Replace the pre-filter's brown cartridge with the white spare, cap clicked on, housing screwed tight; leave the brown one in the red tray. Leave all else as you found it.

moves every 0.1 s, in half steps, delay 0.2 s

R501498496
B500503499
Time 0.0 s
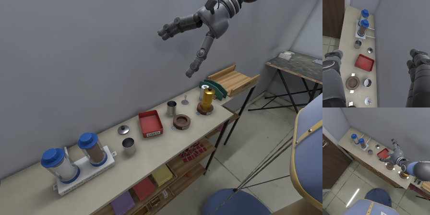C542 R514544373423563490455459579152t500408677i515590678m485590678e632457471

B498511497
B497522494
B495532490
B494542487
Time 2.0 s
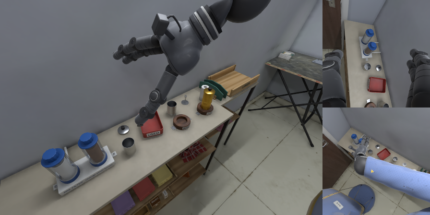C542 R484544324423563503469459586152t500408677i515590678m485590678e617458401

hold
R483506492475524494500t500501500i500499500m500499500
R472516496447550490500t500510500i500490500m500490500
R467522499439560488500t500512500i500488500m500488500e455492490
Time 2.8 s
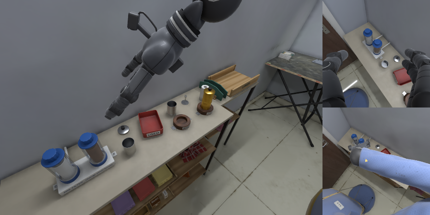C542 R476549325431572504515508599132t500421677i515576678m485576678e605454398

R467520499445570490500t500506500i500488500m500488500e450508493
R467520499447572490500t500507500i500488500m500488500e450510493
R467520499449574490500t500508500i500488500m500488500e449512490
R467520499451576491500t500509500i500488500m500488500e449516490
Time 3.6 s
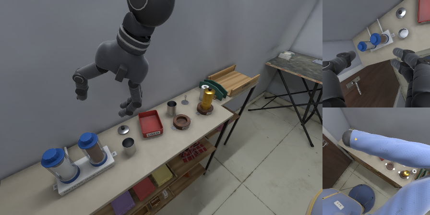C542 R462560326449586506586551500084t500440677i515547678m485547678e581456393

R466524498459588491500t500511500i500496500m500496500e447530490
R466522498461590491500t500512500e447534490
R464522498463592490500t500502500i500497500m500497500e443536487
R464522498465592490500t500511498i500489498m500489498e444536485
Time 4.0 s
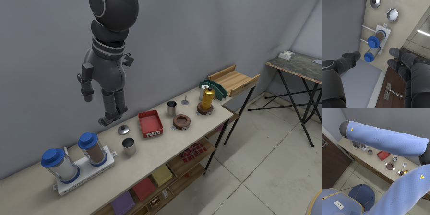C542 R455566326461592506565532431063t500453677i515539678m485539678e569461390

R463524500470594489500t500502500i500499500m500499500
R465522500472594489500t500513498i500493499m500493499
R466522498476592490500t500500501i500505501m500505501e447534480
R467524501478592489500e448502466
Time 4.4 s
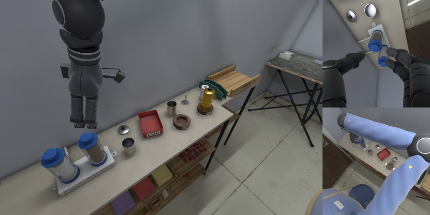C542 R447571327473596505503506400049t500461676i515533677m485533677e556469387

R466522498482592488500e449502464
R466520496484592488500t500498500e450496460
R467522499486594489500e450498458
R467518501488592489500e451498456
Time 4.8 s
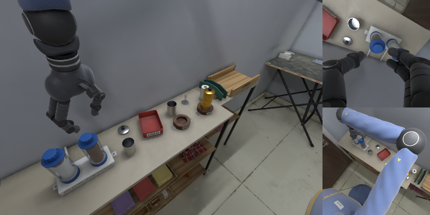C542 R439577327485599503436492424052t500462677i515537678m485537678e545472380

R467524501491592488500e448502451
R465522500495592487500e447494445
R474516498496572489500e460488452
R488506497499534496500e483492476
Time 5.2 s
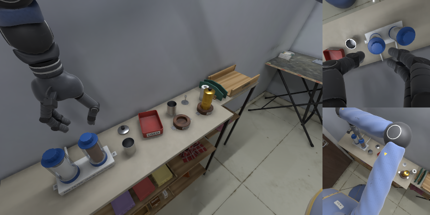C542 R432583328497600501401497486053t500461677i515537678m485537678e534471370

hold
hold
hold
hold
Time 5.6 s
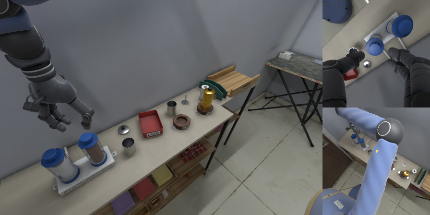C542 R429584328500600500400500510053t500461677i515537678m485537678e529468363

R499498496
R497496493
hold
hold
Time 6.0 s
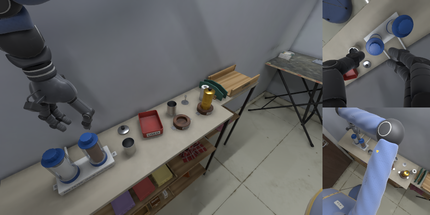C542 R429584328500600500400500509053t500461677i515537678m485537678e529468363

R501498496
hold
R501500496
R506522499
R509548504
R509562504
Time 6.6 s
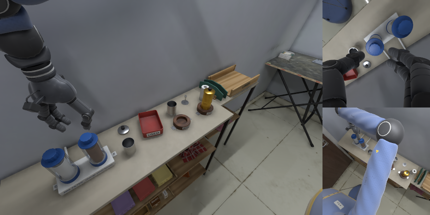C542 R430585328500600500400500509053t500461677i515537678m485537678e528468363

R506564501500500502500e493542515
R502552498e492534508
R503538497e491528504
R501518496
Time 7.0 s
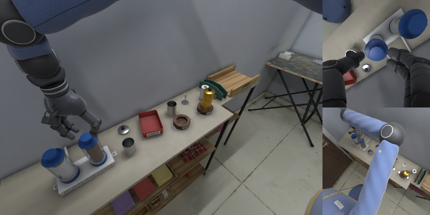C542 R431599329500600500400500510053t500461677i515537678m485537678e528476366

R501504496
hold
Rt500503500i500496500m500496500
Rt500505500i500495500m500495500
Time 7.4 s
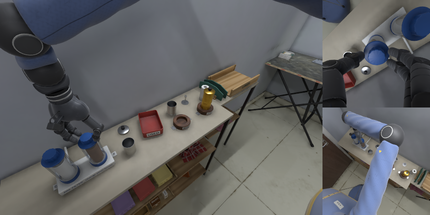C542 R431603329499600500400499509053t500461677i515537678m485537678e527479367

Rt500505500i500495500m500495500
Rt500505500i500495500m500495500
Rt500505500i500495500m500495500
Rt500505500i500495500m500495500
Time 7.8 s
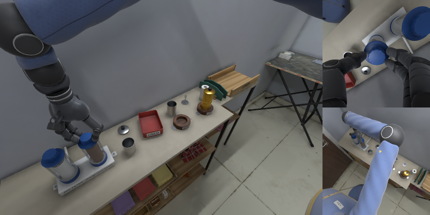C542 R431603329499600500400499509044t500466677i515532678m485532678e527479367

Rt500505500i500495500m500495500
Rt500501500i500495500m500495500
Rt500504499i500497499m500497499
Rt500517494i500488496m500487496
Rt500529488i500479492m500478492
Rt500533485i500475490m500474490
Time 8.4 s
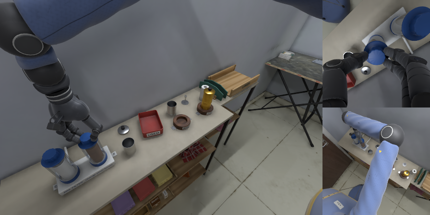C542 R431602329499600500400499509033t500471677i515526678m485527678e527479367

Rt500533485
hold
hold
Rm500474490
hold
R500494498
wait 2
R500494498500462500500
R500494498500424500500e492474480
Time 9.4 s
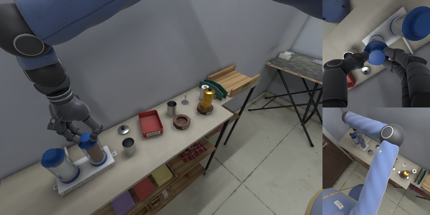C542 R431603329499600500400499509030t500473676i515525677m485526678e527479367

R498494498500410500500
R498494498500404500500e492464472
R498494498500400500500
R498494498500398500500
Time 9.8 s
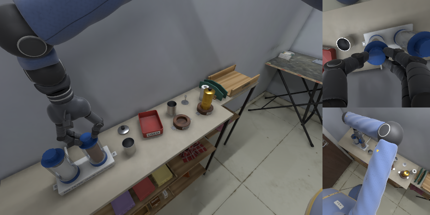C542 R431603329499600500410499456030t500473676i515525677m485526678e527474365

R498494498500396500500e490460465
R501494496500398500500
R501494496500398500500e489462459
R501494496500398500500
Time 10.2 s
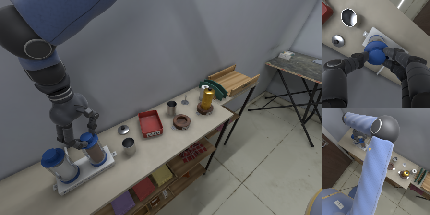C542 R431602330500600499468499405030t500473676i515525677m485526678e526465358

R501494496500396500500
R501494496500396500500e486466452
R501494496500394500500
R501494496500394500500
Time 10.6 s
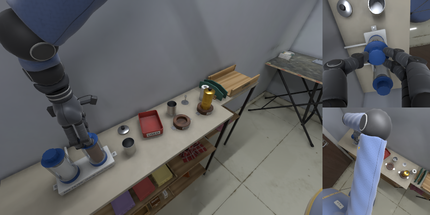C542 R431602330500600499546499411030t500473676i515525677m485526678e524456349

R503494497500392500500e486472445
R503494497500392500500
R503494497500396500500e484476443
R503494497498402500500
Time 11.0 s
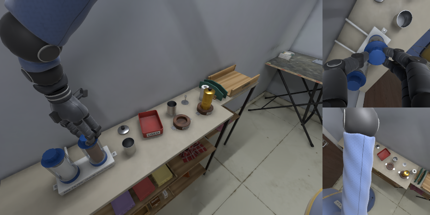C542 R430602329500600500597500474030t500473676i515525677m485526678e522448337

R503494497500406500500e488490462
R504494499500408500500e493498484
R504494499500408500500e496504499
R504494499500406500500e498506502
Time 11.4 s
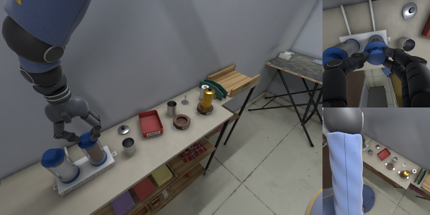C542 R430602329500600500588500547030t500473676i515525677m485526678e519443326

R504494499500406500500e498506502
R504494499500408500500e497506503
R504494499500408500500e497506503
R504494501500408500500e497506503
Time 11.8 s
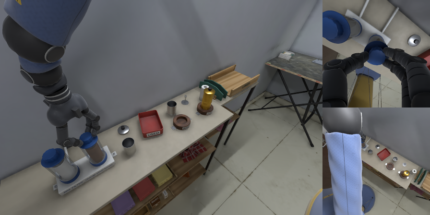C542 R431602329500600500535500594030t500473676i515525677m485526678e519442325

R504494501500408500500e497506505
R504494501500414500500t500525490i500481494m500480493e496508507
R502496500500446500500t500509497i500493498m500493498e499512514
Rt500499500i500501500m500501500
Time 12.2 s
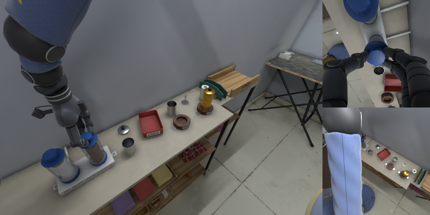C542 R431602329500600500465499594030t500473676i515525677m485526678e520442325

Rt500498500i500502500m500502500
Rt500498500i500503500m500503500e495512511
Rt500497500i500504500m500504500
R502498498500508500500t500495500i500506500m500505500
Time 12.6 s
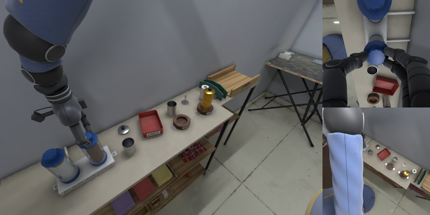C542 R431602329500600500451499587035t500469676i515527678m485528678e520442326

R500498498500546500500t500495500
R501498496500586500500t500498500
R500500498500602500500
R500498500500604498500t500501500m500501500
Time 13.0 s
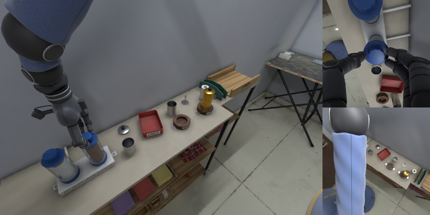C542 R431602329500600500474500597046t500464676i515533678m485533678e521444330

R502498498500604498500
R501498494502606500500e504538546
R501496496502606500500
R501496496502606498500
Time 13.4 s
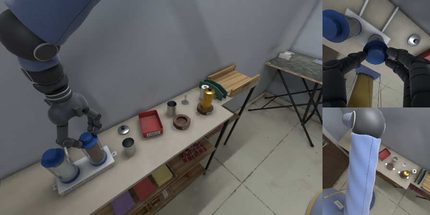C542 R431602329500600500552500585046t500465676i515533678m485533678e523451343

R498498498500606498500
R499498496500604500500e502546537
R500498498502602500500
R501498496502602498500
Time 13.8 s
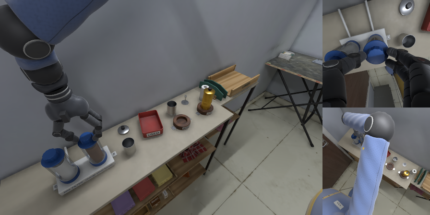C542 R431602329500600499598500520046t500465676i515533678m485534678e525460353

R501498496502602500500
R501498496502600500500e500546527
R500498498500600500500
R499498496500600500500
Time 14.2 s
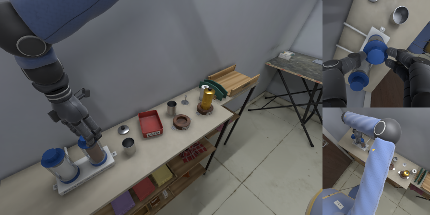C542 R431602329500600500583500445046t500465676i515533678m485534678e526469361

R499500496500598498500e498542518
R501498496500600498500
R499498496502600500500
R499500496500596500500e497540514
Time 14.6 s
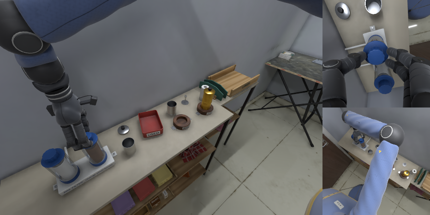C542 R431601329500600499521499402046t500465676i515533678m485534678e527478367

R499498496500594500500
R501498496502596498500
R500498498500596498500e496536507
R500498498500596500500
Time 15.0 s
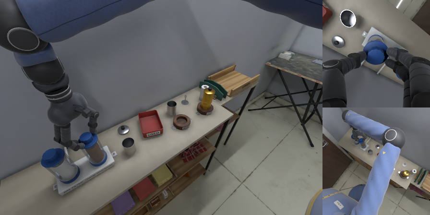C542 R431602329499600500448499414046t500465676i515533678m485534678e527486371

R501498496502594500500t500504500i500496500m500496500
R501498496502596500500m500495500
R499498496500594500500t500505500i500496500m500495500e497526503
R499498496500562500500t500504500i500496500m500495500
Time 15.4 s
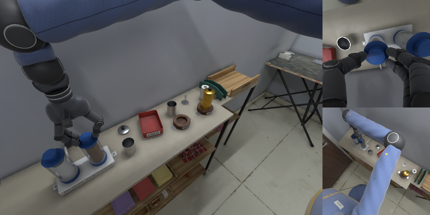C542 R431602329499600500404499472042t500467676i515531678m485532678e528494373

R499498496500522500500t500499500i500496500m500495500
R499498496500504500500t500499500i500496500m500495500
Ri500496500m500500499
R501498496i500496500m500501500
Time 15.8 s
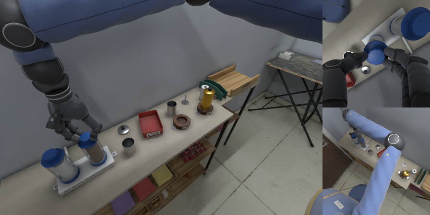C542 R431602329499600500400499509036t500468677i515527678m485526678e528497374

Rt500503499i500499499m500497499
Rt500515496i500490497m500487497
Rt500524492i500482494m500481494
Rt500523492i500482494m500481494
R501498496t500524491i500481493m500480493
hold
Rt500525490i500480493m500479493
hold
Rt500526490m500478493
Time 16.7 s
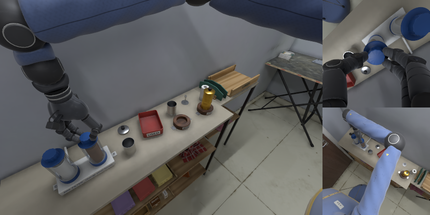C542 R431602329499600500400499509030t500471676i515524677m485524678e528497374

R501498496500486500500t500527489i500479492m500477492e494484490
R501498496500448500500i500478492e494454482
R501498496500418500500t500531487i500476491m500474490
R501498496500408500500t500532486i500475490e497468487
R501498496500404500500
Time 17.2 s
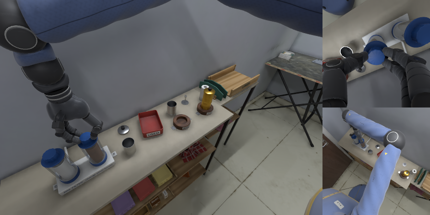C542 R431602329499600500401499483030t500471676i515523677m485524678e527492372

R501498496500404500500
R501498496500404498500e494466480
R501498496500402500500
R501498496500400500500
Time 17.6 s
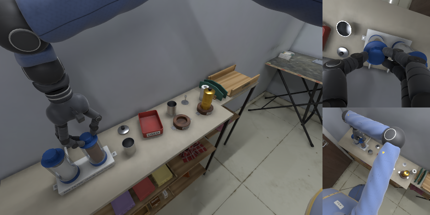C542 R431602329499600500438499421030t500471676i515523677m485524678e527485370

R501498496500406500500
R501498496500412500500
R501498496500416500500
R501498496500412500500
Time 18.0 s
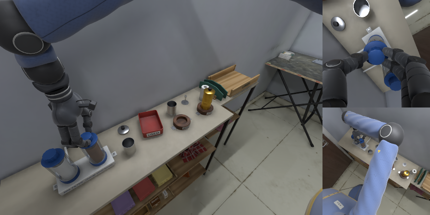C542 R431601329499600500508500400030t500471676i515523677m485524678e527477366

R501498496500404500500
R501498496500400500500
R501498496500400500500e490464465
R501498496500398500500
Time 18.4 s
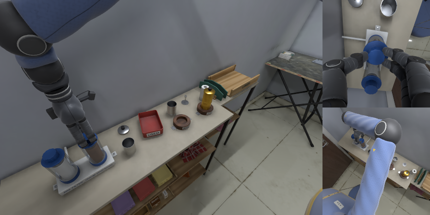C542 R431601329500600499571500430030t500471676i515523677m485524678e526470362

R501498494500396500500
R503498497500396500500e489464459
R503498497500396500500
R503498495500394500500
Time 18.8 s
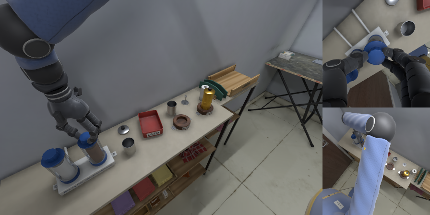C542 R431601329500600500600500501030t500471676i515523677m485524678e525461354

R503498497500394500500
R503498497500394500500e485468447
R503498497500396500500
R503498497500396500500
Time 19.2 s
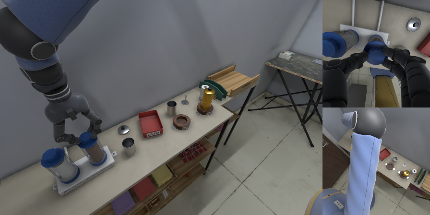C542 R431601329500600500567500574030t500471676i515523677m485524678e523452344

R505498497498394500500
R504498499498398500500m500473489
R504498499500404500500
R505498497500426500500t500518494i500486496m500485495e491498475
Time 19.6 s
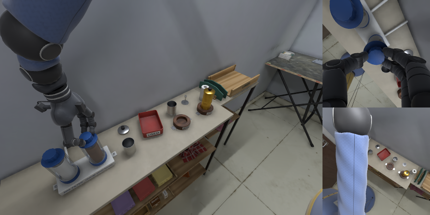C542 R431601329500600500492500600030t500471676i515523677m485524678e521444332

R504500499500464500500t500502500i500499500m500498500e496510507
R504502499t500499500i500501500m500501500
Rt500498500i500502500m500502500
Rt500497500i500503500m500503500
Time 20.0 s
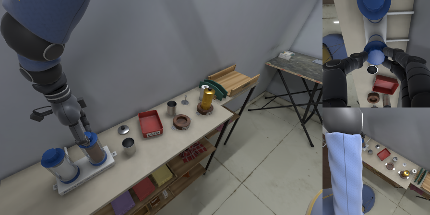C542 R431601329500600501451499587032t500470676i515525678m485525678e520442326

Rt500495500i500507500m500507500
R500498498500522500500t500495500i500508500
R500496498500564500500t500499500
R500496498500594500500i500502500
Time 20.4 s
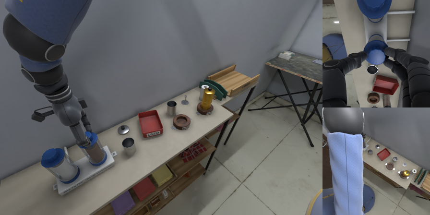C542 R431602329500600501453500588042t500466676i515530678m485531678e520442327

R500498498500604500500t500501500
R500498498502606500500
R501498496502606500500
R499498496500606500500
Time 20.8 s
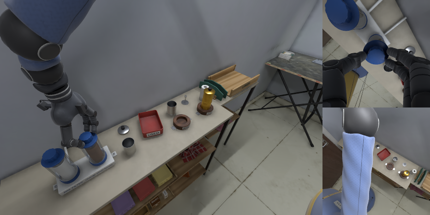C542 R431601329500600500522500598046t500465676i515534678m485533678e522447337

R501498496500604498500
R500498498502604498500
R501498496502606500500e502544537
R501498496502604500500
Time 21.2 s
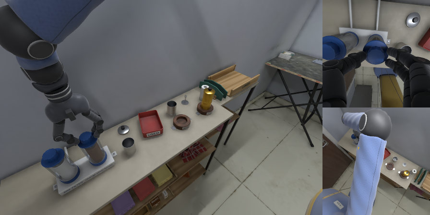C542 R431601329501600500586500551046t500465676i515534678m485533678e524456349

R501496496500602500500
R498498498500600500500
R499500496500600498500e497544524
R501498496500600498500
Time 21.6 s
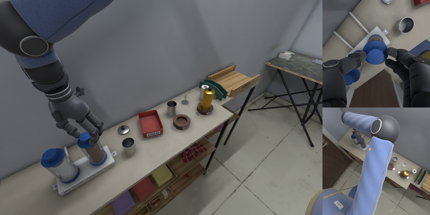C542 R431601329500600499596500473046t500465676i515534678m485533678e526465358

R499498496502600500500
R499498496502600500500
R501498496500600498500e498540516
R500498498500600498500
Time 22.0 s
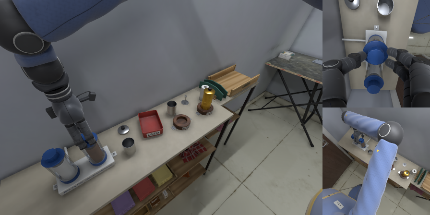C542 R431601329500600500549500413046t500465676i515534678m485533678e527474365

R501498496502596500500
R501500494502594500500
R499498496500596500500e496536509
R498498498500596500500
